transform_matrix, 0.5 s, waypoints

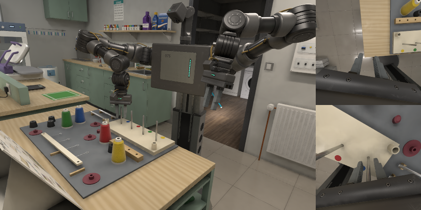R 379 -200 77, 0 0 -100, 48 -88 0, 30. L 472 310 266, 18 -10 -98, -48 -88 0, 30. Base. Camera 1160 506 476, -82 -49 -30, -53 85 4
right matrix: 0.877 0.481 0.000 0.379 0.481 -0.877 -0.001 -0.200 0.000 0.001 -1.000 0.077; gripper: 0.030
left matrix: 0.860 -0.475 0.184 0.472 -0.465 -0.880 -0.098 0.310 0.209 -0.001 -0.978 0.266; gripper: 0.030
base: 0.000 0.000 0.000

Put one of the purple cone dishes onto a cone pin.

right matrix: 0.877 0.481 0.002 0.379 0.481 -0.877 -0.002 -0.199 0.001 0.003 -1.000 0.136
left matrix: 0.861 -0.475 0.184 0.472 -0.465 -0.880 -0.098 0.310 0.209 -0.001 -0.978 0.266
